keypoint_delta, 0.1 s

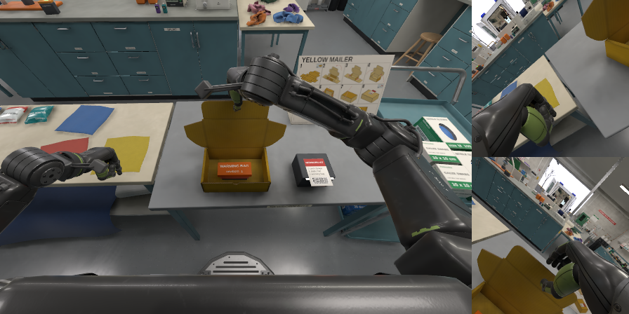R -4 320 432, -8 95 31, -20 -32 93, 33, tips 15 24 124, 21 71 125, 4 72 125, -13 71 122, -27 74 109. L -377 490 291, 1 100 0, 0 0 -100, 0, tips 21 -44 80, 17 -48 124, 6 -43 74, -10 -40 66, -22 -38 60. Base. Head 0 54. Camera 1429, 0 81 58, 100 0 0

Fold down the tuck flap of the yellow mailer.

R499520505499499504501501496t500501500i500499500m500497500r500498500l499498500 L500500500t501499500i500500500m500500500r500500500l500500500 B500500500
